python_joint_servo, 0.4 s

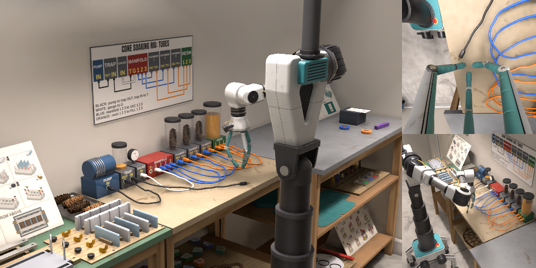R joints 67 61 -92 133 68 -86 106, 396 -236 927, -4 -7 -100, 85 -53 0, 19, tips 0 -16 199, 14 8 200, -14 8 199. Torso joints 478. Base. Camera -891 1451 1634, 64 -72 -26, -75 -66 0
arm.servo_j([1.172, 1.063, -1.606, 2.326, 1.182, -1.507, 1.852])
arm.gripper.move(0.019)
arm.move_thumb(0.000, -0.016, 0.199)
arm.move_index(0.014, 0.008, 0.200)
arm.move_middle(-0.014, 0.008, 0.199)
torso.move(0.478)
base.move(0.000, 0.000, 0.000)

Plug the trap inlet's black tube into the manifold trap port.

arm.servo_j([1.112, 0.965, -1.689, 2.276, 1.068, -1.453, 1.932])
arm.move_index(0.014, 0.008, 0.199)
arm.move_middle(-0.015, 0.008, 0.199)
torso.move(0.477)
